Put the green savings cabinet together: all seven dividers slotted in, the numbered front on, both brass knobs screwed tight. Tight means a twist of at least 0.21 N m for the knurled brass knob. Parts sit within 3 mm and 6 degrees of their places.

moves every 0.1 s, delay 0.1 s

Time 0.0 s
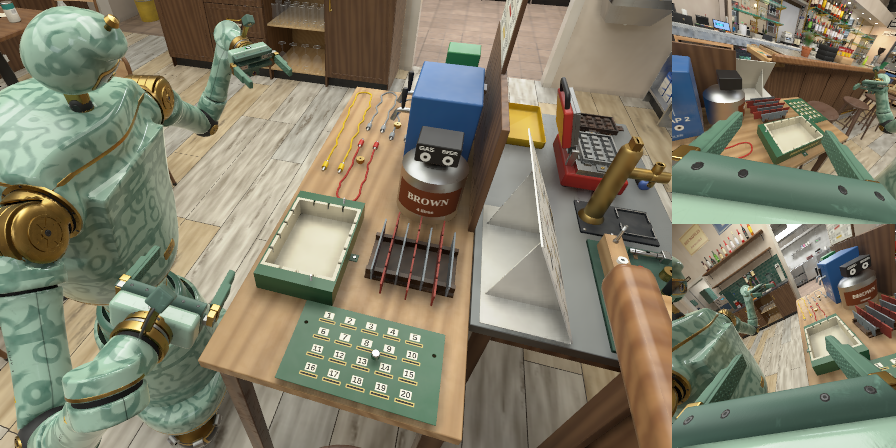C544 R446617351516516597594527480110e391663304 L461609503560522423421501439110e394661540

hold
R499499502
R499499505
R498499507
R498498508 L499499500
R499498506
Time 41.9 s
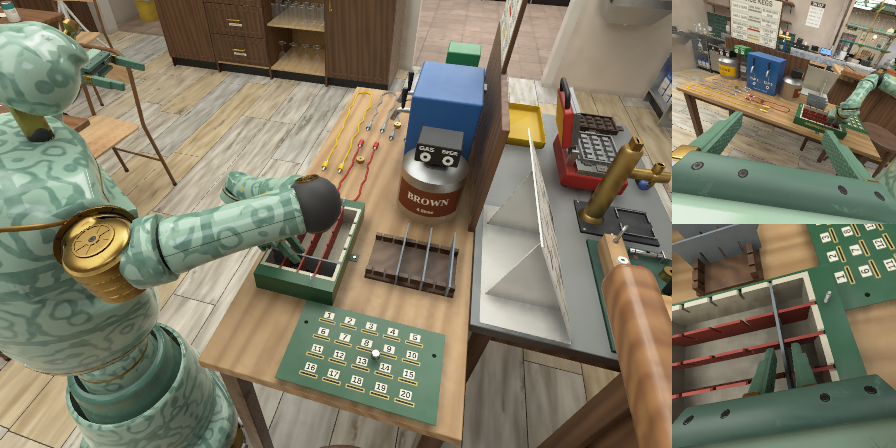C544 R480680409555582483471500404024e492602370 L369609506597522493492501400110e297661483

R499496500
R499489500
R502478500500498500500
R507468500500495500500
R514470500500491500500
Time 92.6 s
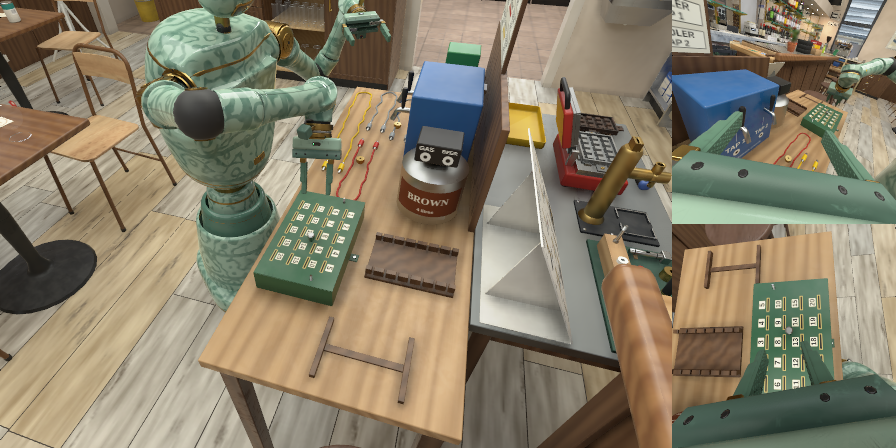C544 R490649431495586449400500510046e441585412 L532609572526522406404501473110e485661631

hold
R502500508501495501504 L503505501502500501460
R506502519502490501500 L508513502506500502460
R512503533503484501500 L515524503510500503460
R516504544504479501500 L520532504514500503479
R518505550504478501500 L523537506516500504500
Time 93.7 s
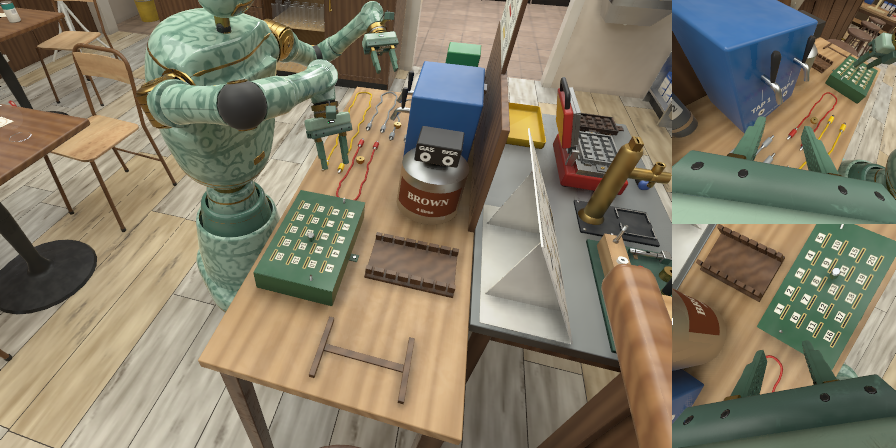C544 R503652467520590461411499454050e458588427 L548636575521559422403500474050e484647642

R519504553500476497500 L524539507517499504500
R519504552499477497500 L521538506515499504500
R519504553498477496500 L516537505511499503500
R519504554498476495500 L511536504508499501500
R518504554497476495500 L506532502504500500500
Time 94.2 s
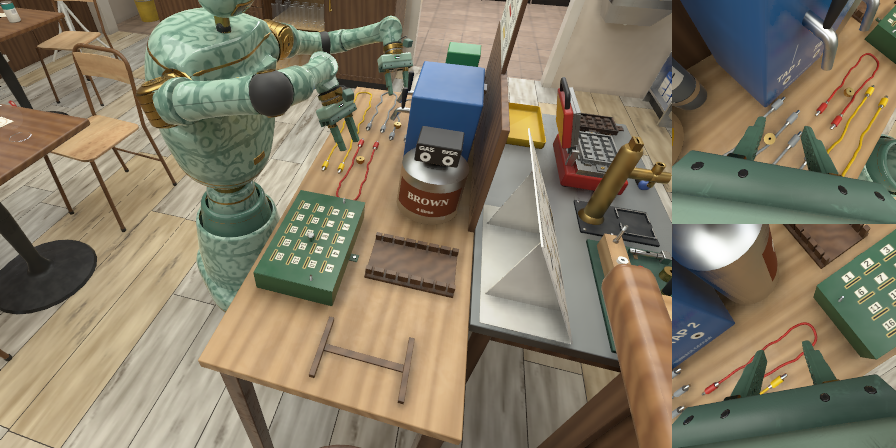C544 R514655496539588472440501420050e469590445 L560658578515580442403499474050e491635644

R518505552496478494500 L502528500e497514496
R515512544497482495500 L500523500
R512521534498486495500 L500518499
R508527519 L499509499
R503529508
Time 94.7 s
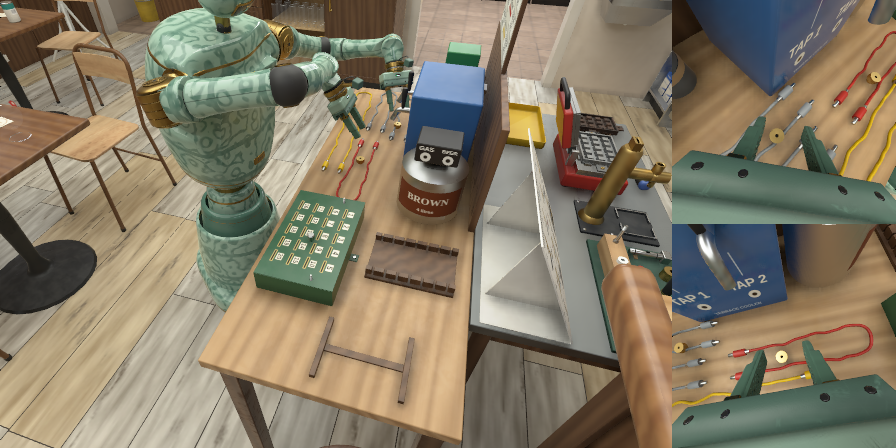C544 R523661521554583484472499404050e475595463 L562673579515582444403500474050e490640642

R500526502501499499500
R500520500 L500499500
R500511499
hold
hold
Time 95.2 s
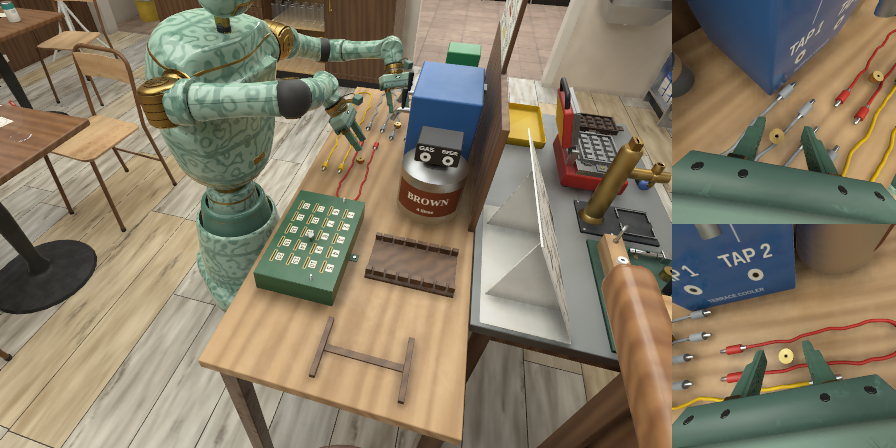C544 R524673523556582485474500403050e476603465 L562674579515582444403500474050e490641642

hold
hold
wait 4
R500505501500500500496 L500505501500500500496
R500512501 L500512503
R501520502499501500500 L500520504
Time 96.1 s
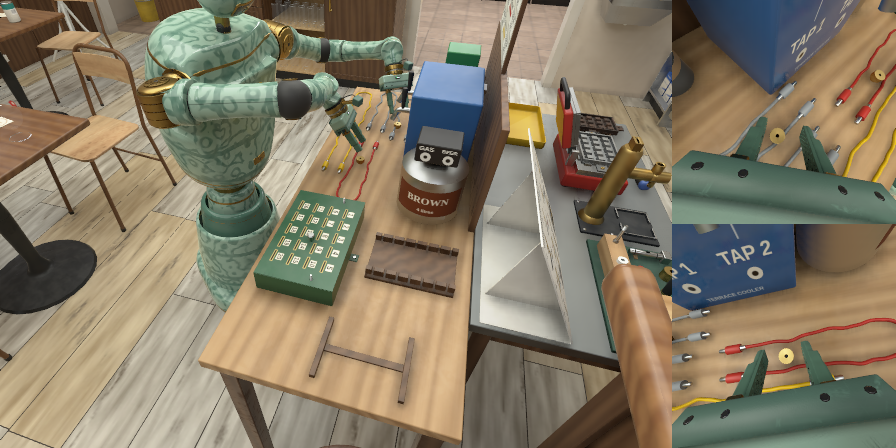C544 R524675523556582486474500403046e476604465 L562675579515582444403500474046e490641642

R501525502 L501525504
R500523501 L501523503
R500518500 L500519502
R500515500 L499515501
R499511500 L500511500
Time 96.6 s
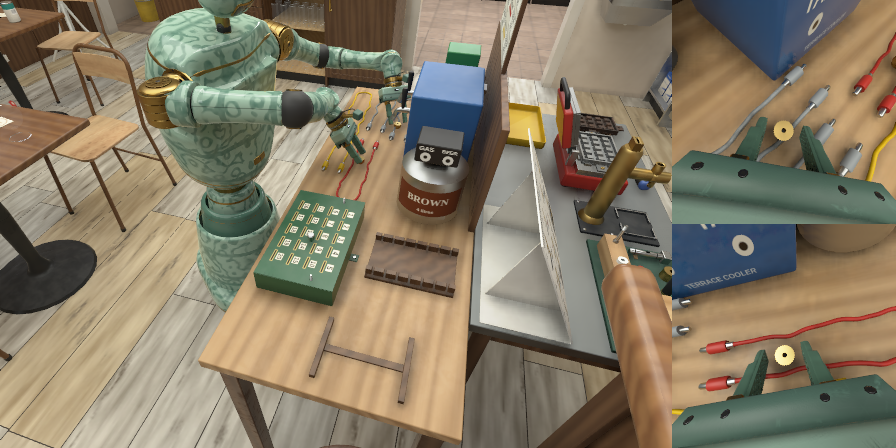C544 R525687524555582484474499404046e477612468 L562687581514582444403500475046e488645641

R499506500 L500506500e499506497
hold
hold
hold
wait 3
R499499499 L499498500
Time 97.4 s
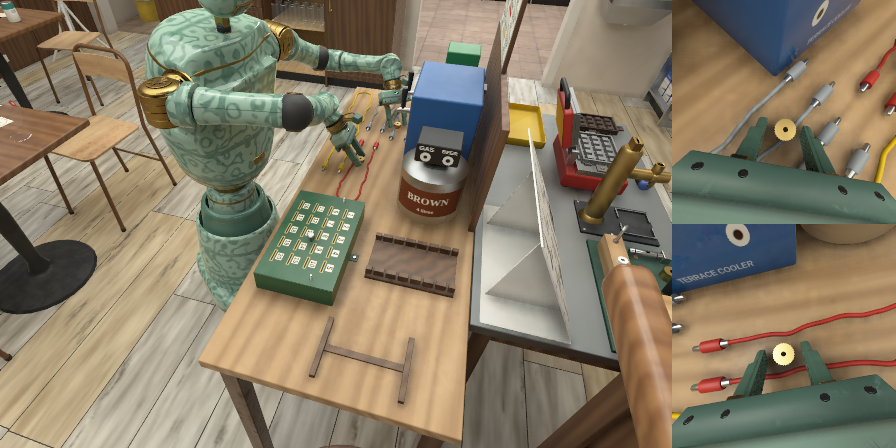C544 R524689524555582484474499404046e477614469 L562689581515582445403500474046e488648640

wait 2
R500500500
hold
R500500500500500500460 L500500500500499500460
R499499500500500500460 L500500500500499500460
R499499500500500500460 L499499499500500500471
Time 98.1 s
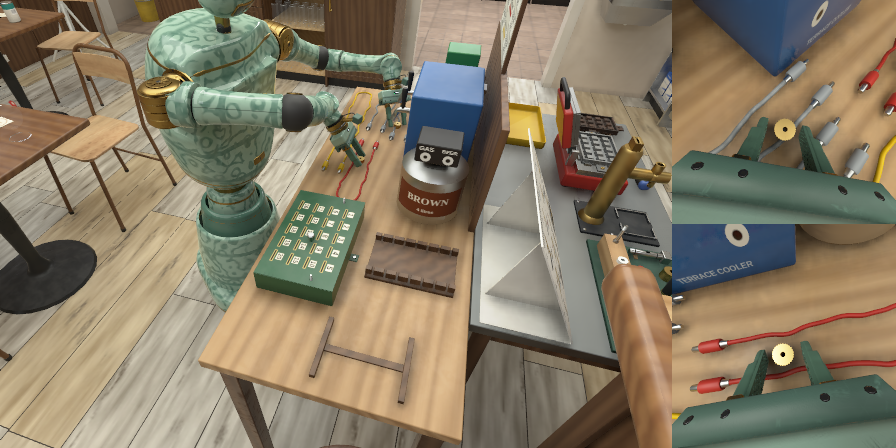C544 R524689523555582484474499404046e477614468 L562689581515582445403500474029e487648640

hold
L500499500
R500500500500500500473
hold
hold
R499496500 L499495500
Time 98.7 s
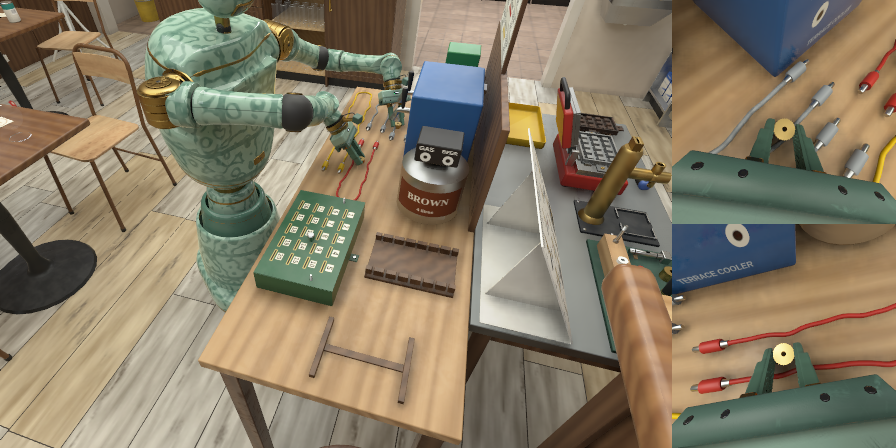C544 R524689523556582484474499404026e477614468 L562689581515582445403500474027e488647640

R499488500 L499487500
R499476500 L499474500
R499463500 L499460500
R499455499 L498452500e507479507
R499453499 L496450498e508479505
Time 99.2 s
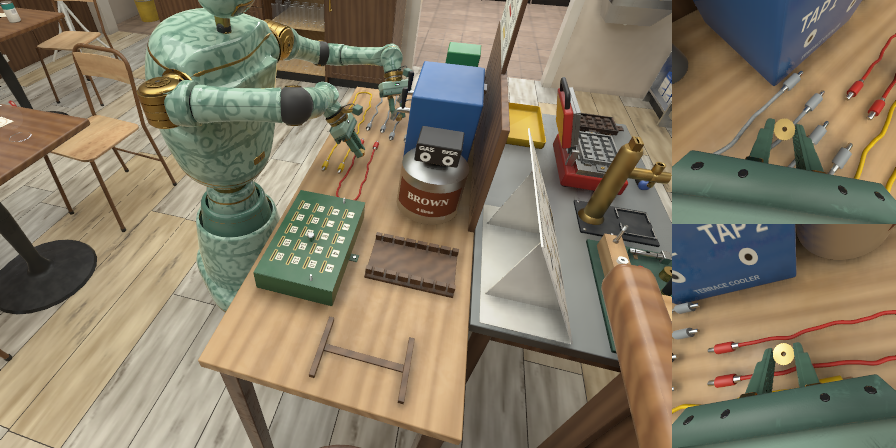C544 R524679524556582485474500404026e477607467 L562678581515582445404500474027e489642642

R497457491500499500500 L488458490500501501500e506485503
R492465477500498500500 L475471479500502503500
R489478464500497500500 L465484470499502504500
R486489455500496500500 L460493465499502504500
R485497452499496500500 L458499463499501505500
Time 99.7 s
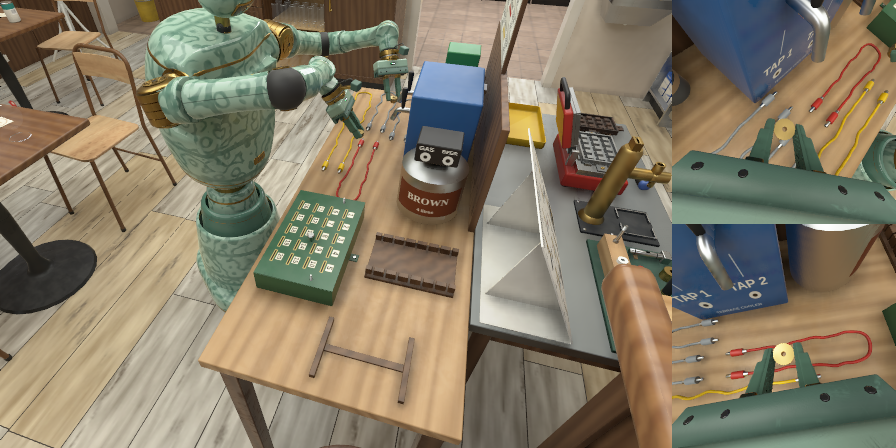C544 R521659514556582486477500403026e473593455 L553659573512582444403497475027e490636644

R485499451499496500500 L460500462499500505500e503510494
R485499450500496500500 L464500459500498504500e510509490
R484499450500495501500 L467500455500496504500e518508485
R484499451500496501500 L472500453500493503500e524510478
R484499451500496500500 L477500452501490503500e531515467
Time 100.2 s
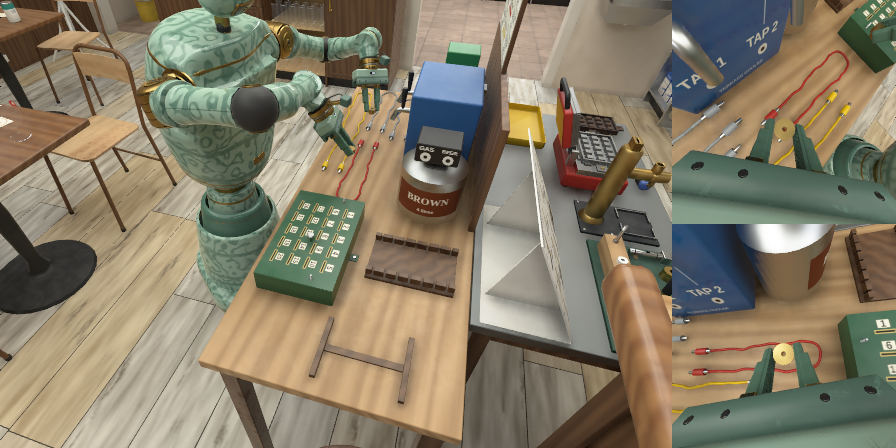C544 R513658488557582492486500401026e459591427 L532659551507583445404490472027e495640640

R484498452500496500500 L480500451501488503500e534519456
R485498451500496500500 L482499449501487502500
R485498451499496500500 L483498449502487501500e537506443
R484498452499496500500 L483498450502487501500e536495442
R484498452500495500500 L483499450502487502500e533487440
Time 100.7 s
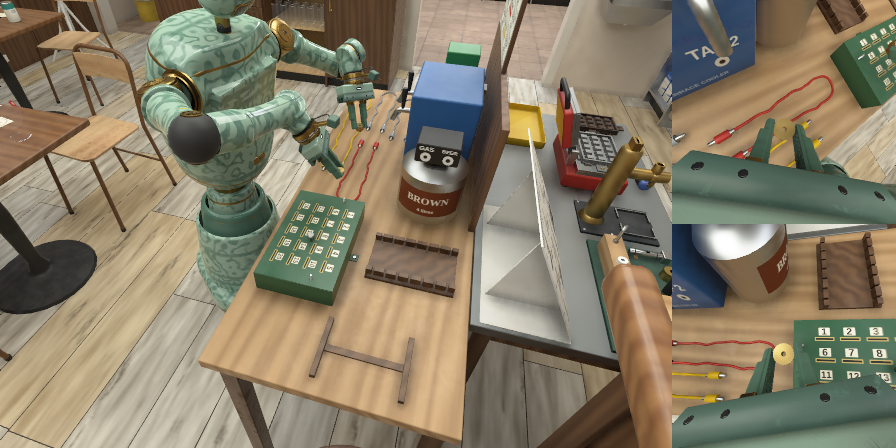C544 R504657461558582496494500400026e434594405 L521660524515585450414487451027e513647615

R485498452500495500500 L483500451502487502500e529480439
R485498452500496500500 L484500451502487502500e524473438
R484498452500496500500 L484499451502486502500e519467436
R484498452500496500500 L483498450502486501500e512462434
R484497452500496500500 L483497450502486499500e503461433
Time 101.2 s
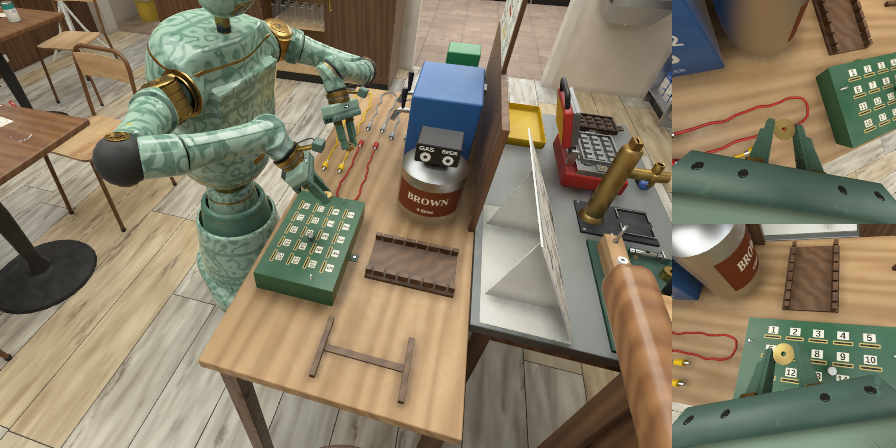C544 R495656434558582501502500400026e404598395 L512660496525588459430487430027e528635580

R484498453500496500500 L485495451502485497500e494461433
R484497452500496500500 L485494451501484494500e485459431
R484497452499495500500 L485493452501484492500e477458434
R485498453499495500500 L487493454501484492500e468459438
R485499453500496500500 L489501462501486493500e466469449
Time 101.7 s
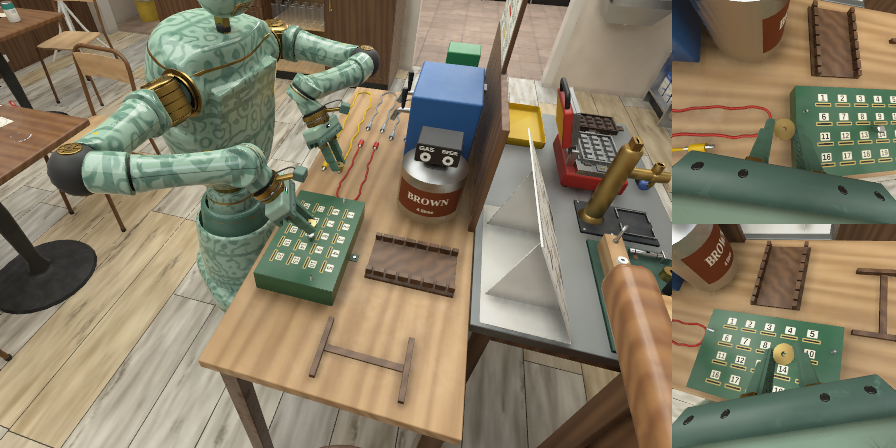C544 R487655408557582506510500401026e383604396 L504658469543586472452496412027e523613543

R485501454500496500500 L492514474501491495500e472485465
R489508464499496500500 L495522486500496498500e483498480
R494518478 L498521495e493501492
R497523490499499500500 L499515499500500501500e498500498
R499520497 L499506501e499501499
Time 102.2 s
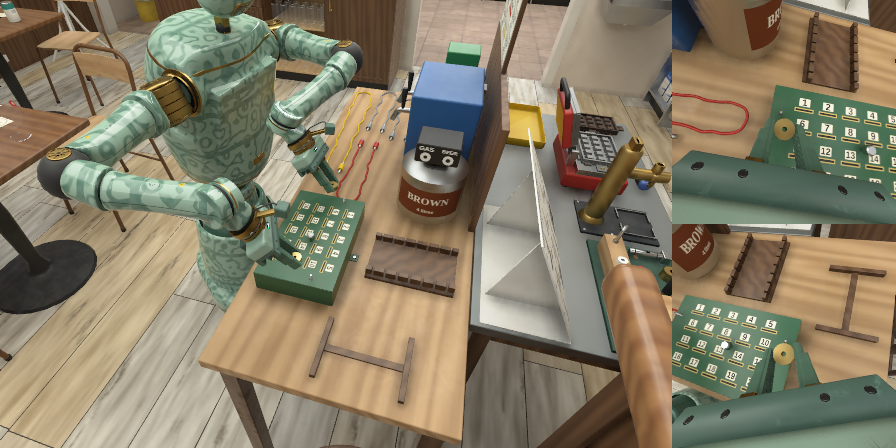C544 R480660387556582510517500401026e378607397 L501665457554582481466500406027e510604526

R499513500
R499505501
hold
hold
hold
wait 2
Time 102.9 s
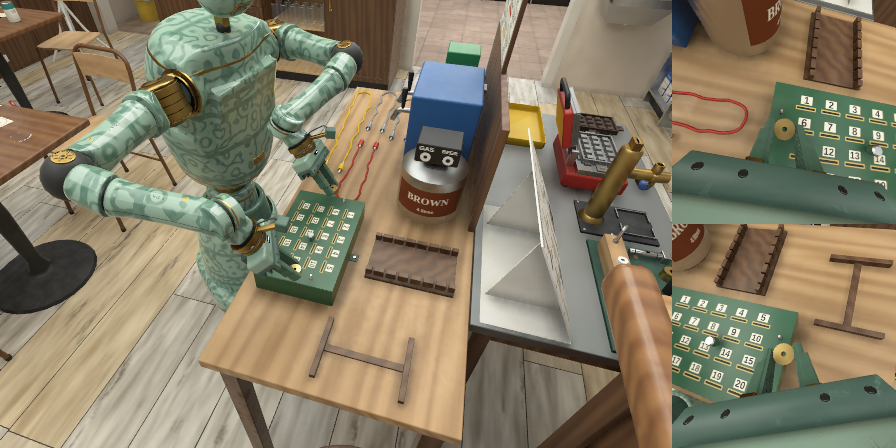C544 R479666386557582510517499402026e379607397 L501666457553582481466500406027e510604526

hold
hold
L499500501
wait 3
R501499501 L501499500
R502500501 L503500500
R503501502 L504501500e500495500
R504502502 L504501500e500492501
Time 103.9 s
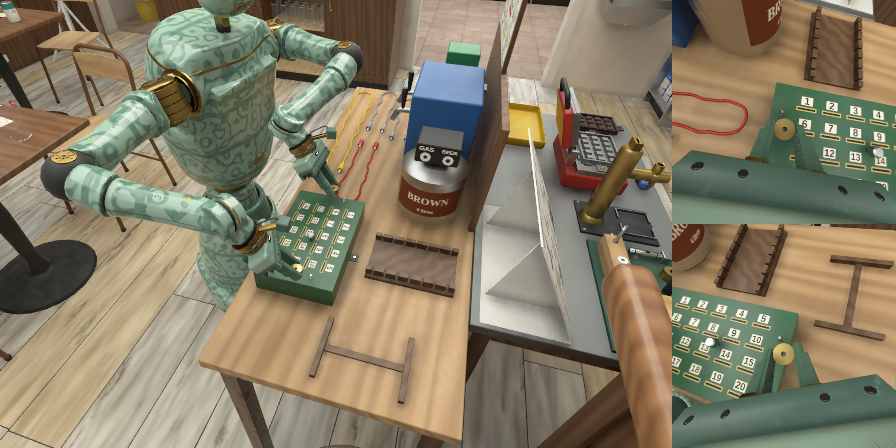C544 R480666386557582510517499402026e379607397 L502667457553582481466500406027e510605526

R504501502 L505500499499500499500e500494501
R504501503 L505500499e500496501
R504501503 L505501500e500497500
R504501502 L505501500e500497500
R504501501 L505501500e500498500
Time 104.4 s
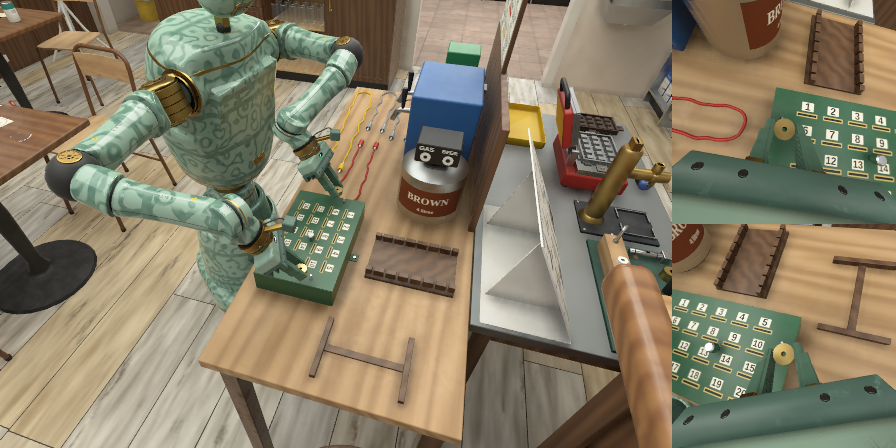C544 R483668387557582510517499402026e382607396 L504668456554582481466500406027e510602526

R504501502 L504500500e501497502
R504502503 L504501500
R504501502 L505501499
R504501502 L505501499
R504501502 L504501500
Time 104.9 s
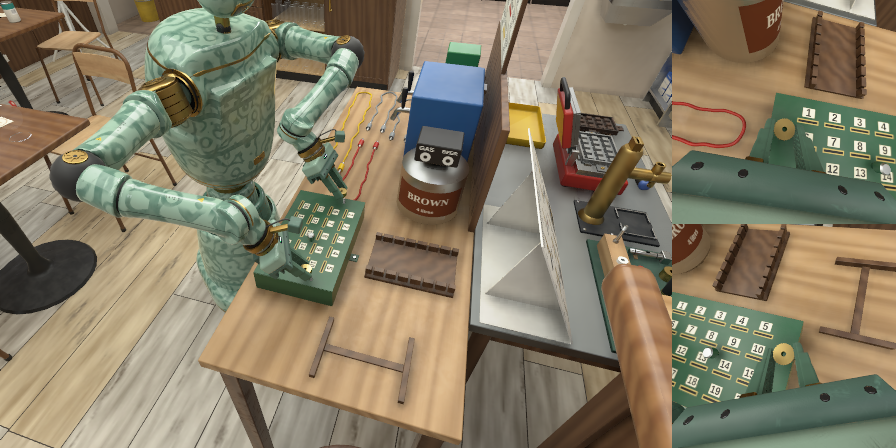C544 R485669388557582510517499402026e384607396 L507669456554582481466500406027e511601527

R504501502 L503501500
R504501502 L502503500
R503502502 L501504500
R502503502 L500504501
R501504501 L500504501
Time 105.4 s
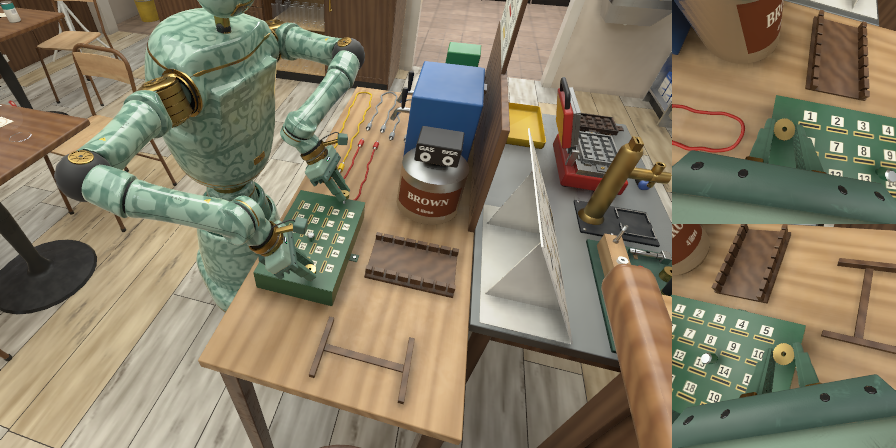C544 R487670389557582510517499402026e387607395 L509671456554582481466500406027e511603527

R500504500 L500505501
R500504500 L499505500
R499504501 L499504500
R499504501 L500503501
R500504500
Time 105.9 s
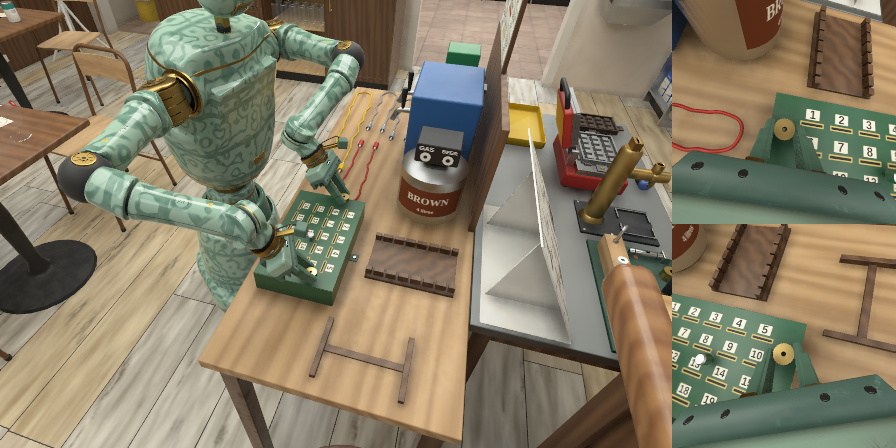C544 R487673389557582510518499402026e388607395 L509673456554582481466500406027e511605527

R500503500
hold
hold
R500500500500500500514 L499501501500500500515
R500500500500500500512 L499501501500500500512
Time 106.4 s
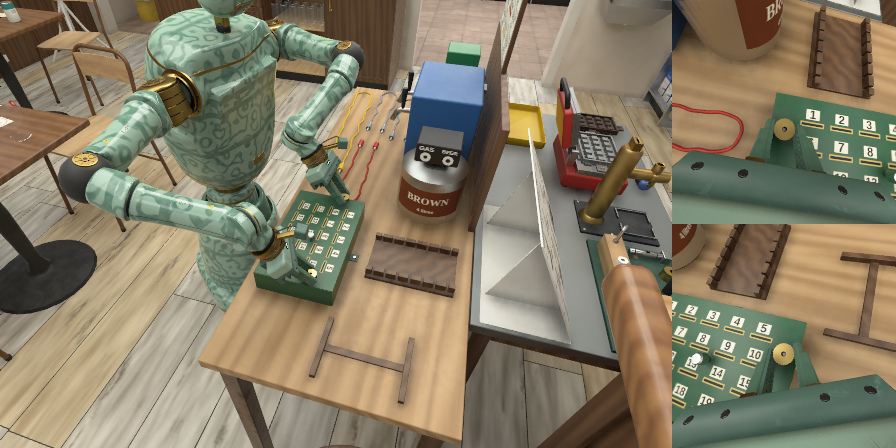C544 R487674389557582510518499402029e388607395 L509673456554582481466500406027e511605527

L500500500
hold
R499499501499500503500 L500499500501500503500
R499500501498500507500 L499500500502500507500
R500501500498500512500 L500501501504500511500
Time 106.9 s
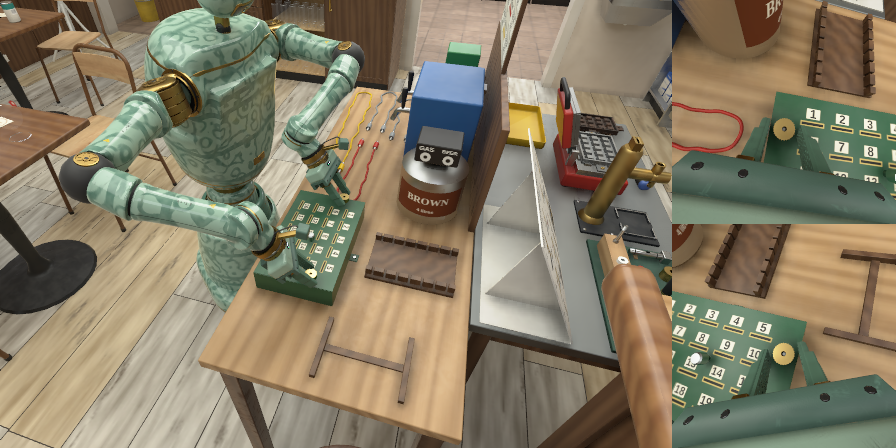C544 R487674389554584509518499402038e389607395 L509674456551584482466500406039e511605527

R500501501497500516500 L500501501505500515500
R500501501496500518500 L500501500506500517500
R500501501496500518500e535484502 L499500500506500518500
R499500500497500518500 L499500501506500518500
R499499500497500519500 L499500501505500518500
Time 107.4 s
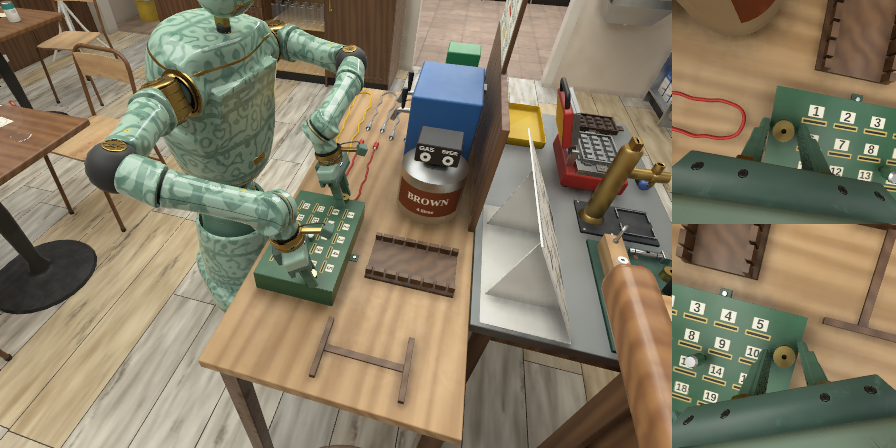C544 R487675389526596504518499402038e402601395 L508674456525597491466500406039e513608529

R499500501496500518500e532495506 L499500500505500516500
R499499501496500515500 L499500500505500514500
R499500501497490511500 L499499500503490510500
R500499501498471505500 L499499501501472505500
R500500501500458501500 L499499501500459501500
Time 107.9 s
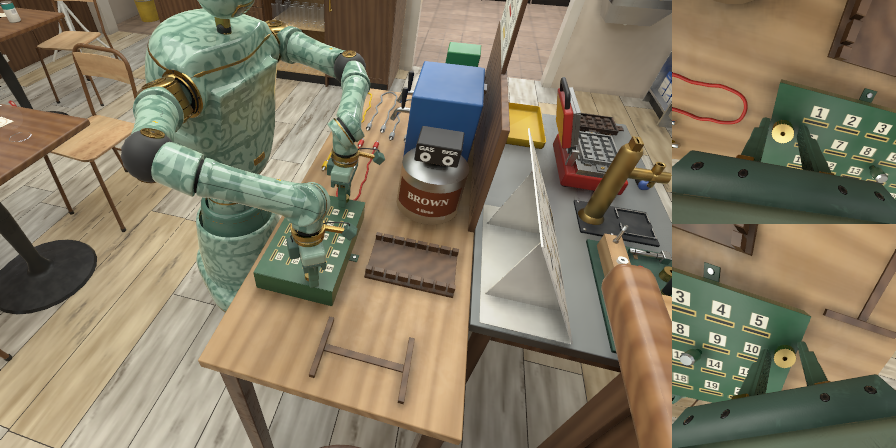C544 R487675389500600499530499405038e418597398 L508675456500600500478500402039e512612528

R499500500500455500500 L500499500500455500500
R499500500500455500500 L500500500500455500500
R499499500500454500500 L500500501500454499500
R500499501500455500500 L499499501501454500500
R500499501500455500500 L499499500500455500500
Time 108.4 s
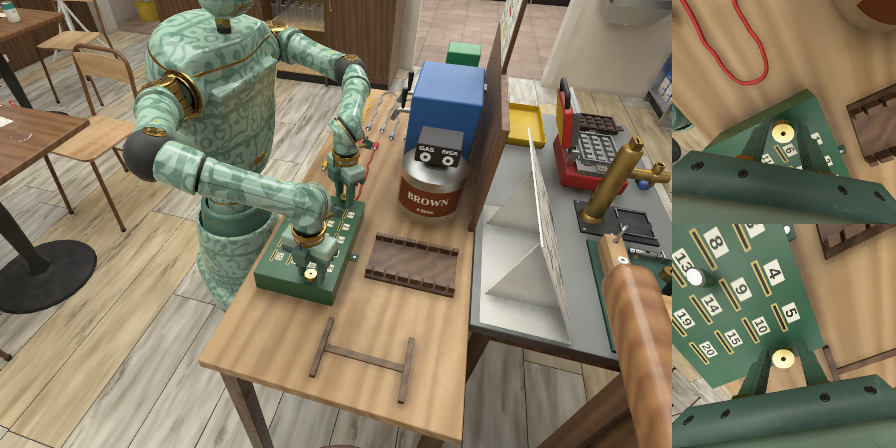C544 R487675389499600499592500461038e419597398 L508675456500600500560500420039e513615528

R500499500500454500500 L499500500500455500500
R500499500500453500500 L500500501500454500500
R499499501500454500500 L500500500500454500500
R499499501500455500500 L500499500500455500500e497510499
R500499500500465500500 L499499500501465500500
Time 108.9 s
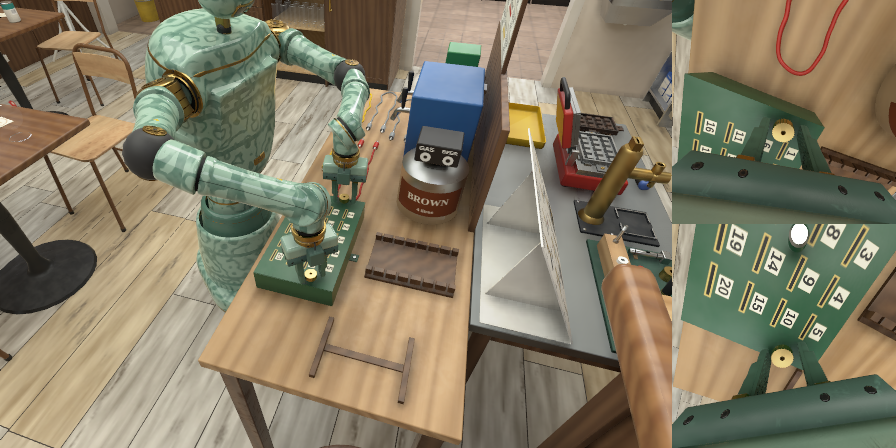C544 R487675389500600499589501546038e419596398 L508675456500600499600500495039e512618528

R500500500500484500500 L499500501500484500500
L500500501500496500500
hold
hold
hold
hold
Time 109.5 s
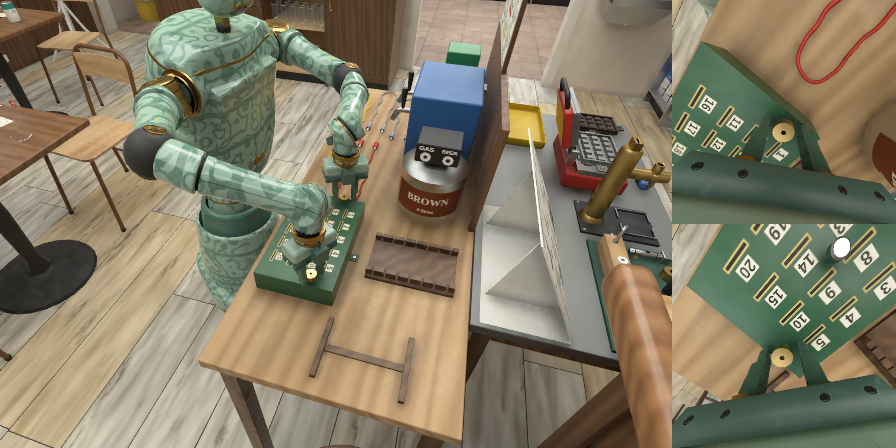C544 R487675389500600499576501565038e419596398 L508675456500600500598500518039e512620528

hold
R500499501
hold
R499499501
R499499501
hold
R500499500500500500480 L499500500500500500480
R499499500
R498500500500503500500 L499501501500504500500
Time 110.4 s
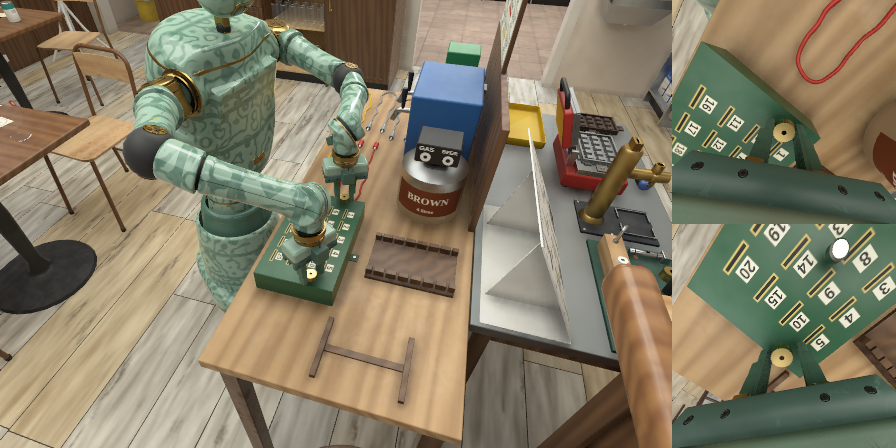C544 R486675388499600499576501564026e419596398 L508675456500600500598500518027e511620528

R499500502500522500500 L499501501500523500500
R499500502500542500500 L499501501500543500500
R499500502500551500500 L499501501500553500490
R499500502500553500500 L499501501500555500500
R499500502500553500500 L500501501500554500500
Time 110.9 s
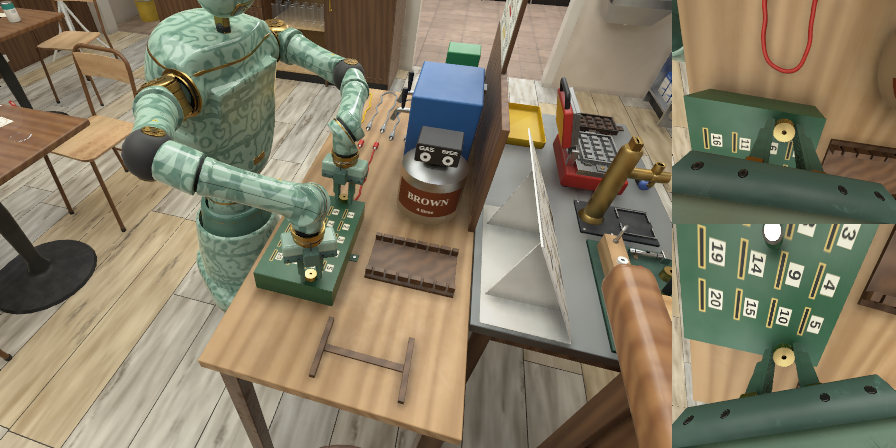C544 R486675388499600499600501509026e419597398 L508675456500600500589500455026e512617528

R499500502501553500500 L500501501500554501500
R499499503501554500500 L500501501500555501500
R499499503500553500500 L500501501499554500500
R499499503501553500500 L500501501499554500500
R499499503501553500500 L500501501500554500500
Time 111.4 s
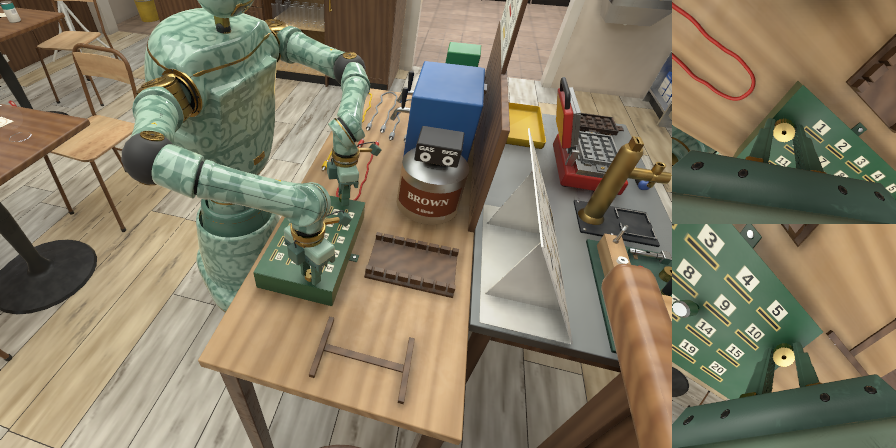C544 R486675388499600499561500421026e418598398 L508675456499600500508500400026e512613528

R499499503501553500500 L500501501500555500500
R499499503501553500500 L500501500499554500500
R499499503501553500500 L500501500499554500500
R499499503501553500500e499499500 L500501500499554500500
R499499503501552500500 L500501500499554500500
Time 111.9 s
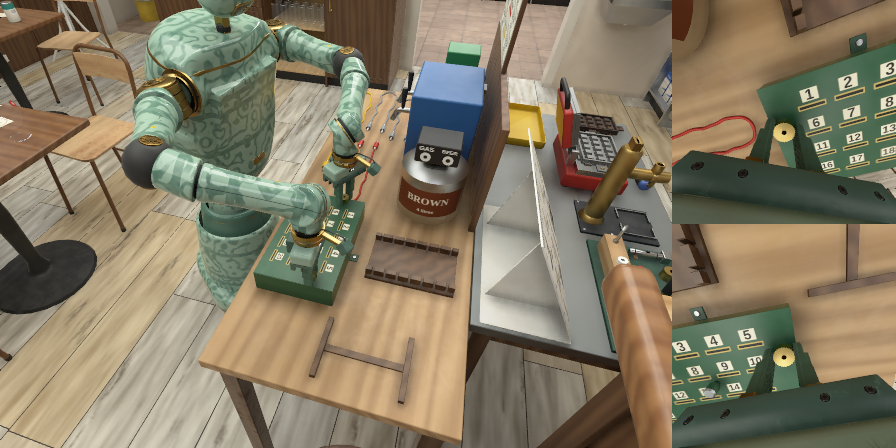C544 R487675388499600499466499406026e418601397 L508675456500600501419501442026e512609527

R499499503501553500500 L500501500499555501500e500499500
R499499503501553500500 L499501500500554501500
R499499503501550500500 L499500500499551501500
R499499503501539500500 L499500500499539501500
R499499503501526500500 L499500500500526500500
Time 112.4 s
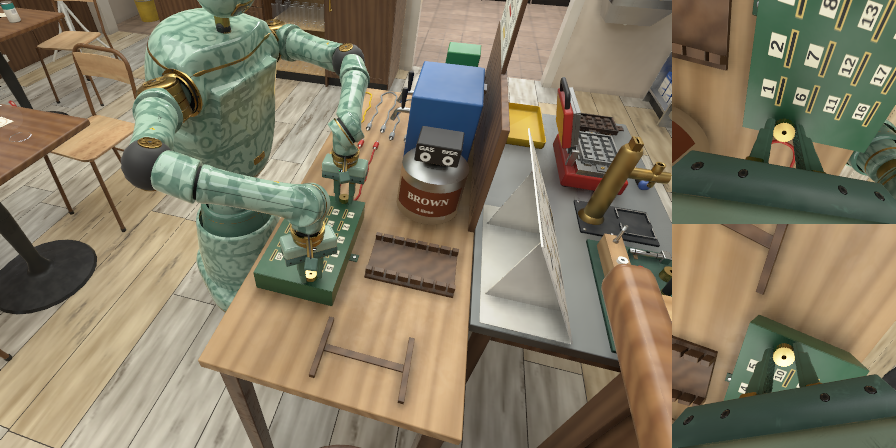C544 R487675388500600499404499473026e417601397 L508675456500600501406500535026e511606527

R499499503501519500500 L499500500500520500500
R499499503501518500500 L499500500500518501500
R499499503501518500500 L499500500500518501500
R499499503501518500500 L498500500500518500500
R499499503501518500500 L498500500500518500500
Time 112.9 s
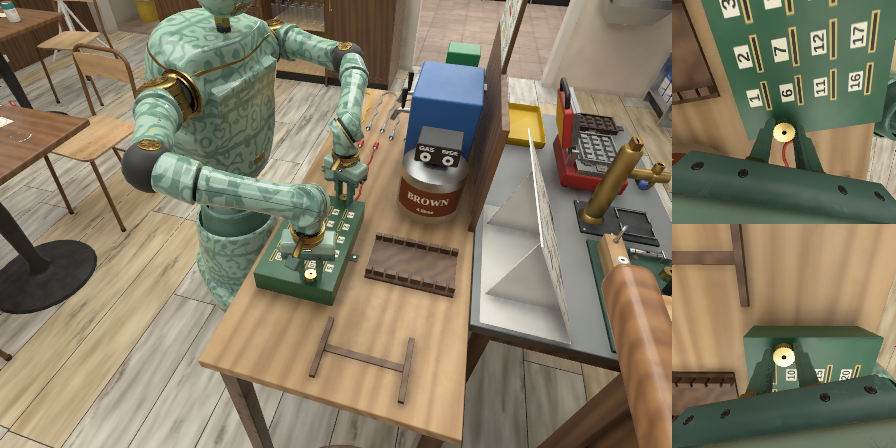C544 R487675388499600499400500510026e417602397 L508675456501600501426500567026e511605527

R499499503501517500500 L498500500500518501500
R499499503501517500500 L498500500500518501500
R499499503501518500500 L498500500500518501500
R499499503501518500500 L498500500500518501500
R499499503501520500500 L498500500500520500500
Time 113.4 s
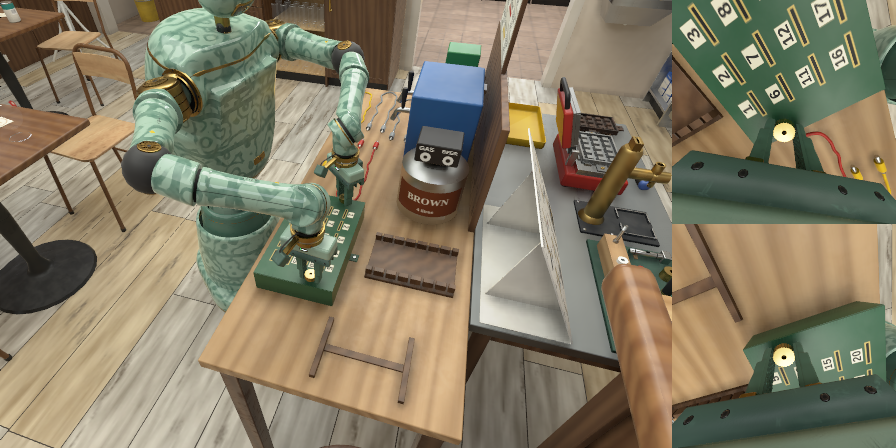C544 R486675388499600499409500542026e417603397 L509675456501600501453499588026e511605527

R499499503501532500500 L498500500500533500500
R499499503501543499500 L498500500500544501500
R499499502501537499500 L498500500500538501500
R499499502501525500500 L498500501500525501500
R499499502500519500500 L498500501500520501500
